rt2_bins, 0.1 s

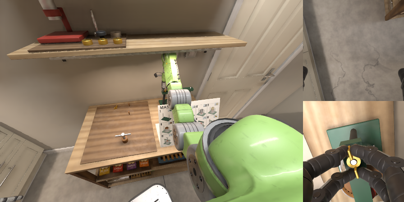R 627 -439 1067, 0 0 -100, 88 -47 0, 0, tips 17 -12 148, 18 3 146, -18 12 148, -18 -4 145. L 421 540 956, 27 6 -96, -49 -85 -19, 126, tips 18 74 147, 18 -74 147, -18 -74 147, -18 74 147. Base. Head -28 44. Camera 107 -37 1563, 63 -34 -70, -47 -88 0

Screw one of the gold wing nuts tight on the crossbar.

0 128 128 128 128 128 128 252 128 127 128 128 130 128 128 128 128 128 127 128 128 128 128 128 128 128 0 128 128 128 128 128 128 128 128 128 128 128 128 128 128 128 128 128
